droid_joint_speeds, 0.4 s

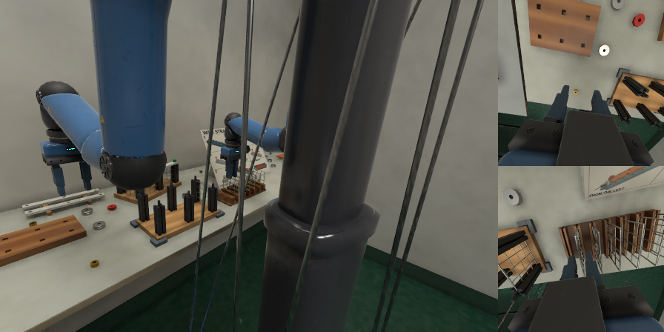R joints -3 5 93 0 -98 -12, 472 -192 114, 0 0 -100, 26 -97 0, 19. L joints 20 -2 114 0 -112 -5, 390 331 182, 0 0 -100, 26 -97 0, 45. Torso joints 820. Base. Camera -306 280 439, 77 -56 -30, -57 -82 7

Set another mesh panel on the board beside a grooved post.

[0.00, 0.01, -0.35, 0.00, 0.34, 0.00, 0.80, 0.00, 0.00, 0.00, 0.00, 0.00, 0.00, 0.53, 0.000, 0.000, 0.000, 0.000]
